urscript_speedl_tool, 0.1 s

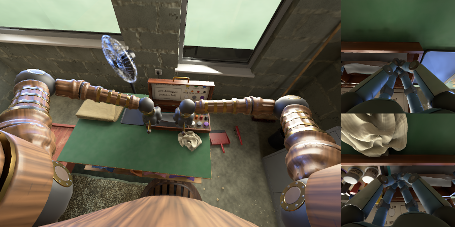R 78 812 449, -2 97 26, -66 -20 72, 0, tips 0 -9 181, 12 -2 181, -2 10 181, -14 3 182. L -111 815 462, 5 97 26, -75 21 -62, 0, tips 0 10 180, 12 4 184, 1 -8 183, -10 -1 183. Camera 1709, 0 85 53, 100 0 0

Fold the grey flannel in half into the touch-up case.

speedl(in_tool([0.023, -0.010, -0.005, 0.20, 0.17, 0.00]), a=5) # right
rq_move(255) # right
set_thumb([0.000, 0.000, 0.000]) # right
set_index([0.000, 0.000, 0.000]) # right
set_middle([0.000, 0.000, 0.000]) # right
set_ring([0.000, 0.000, 0.000]) # right
speedl(in_tool([0.022, 0.005, -0.014, -0.11, 0.13, -0.01]), a=5) # left
rq_move(255) # left
set_thumb([0.000, 0.000, 0.000]) # left
set_index([0.000, 0.000, 0.000]) # left
set_middle([0.000, 0.000, 0.000]) # left
set_ring([0.000, 0.000, 0.000]) # left
